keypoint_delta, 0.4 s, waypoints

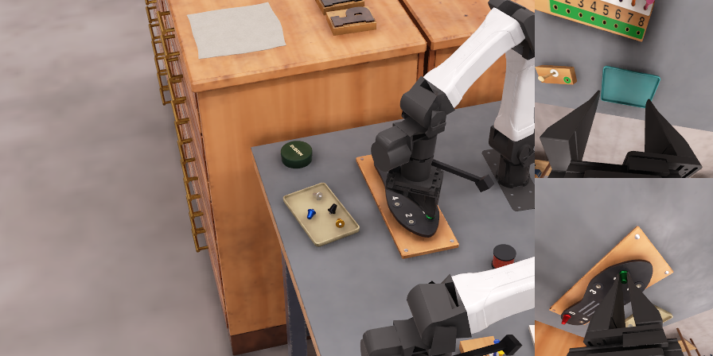R 253 1213 1274, -6 100 3, -32 1 -95, 11. L 207 1160 780, -1 100 4, 20 4 -98, 75. Camera 2048, -4 66 75, 100 6 0

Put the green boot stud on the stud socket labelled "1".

R495500495517500486497500528 L500500501500500499500500499
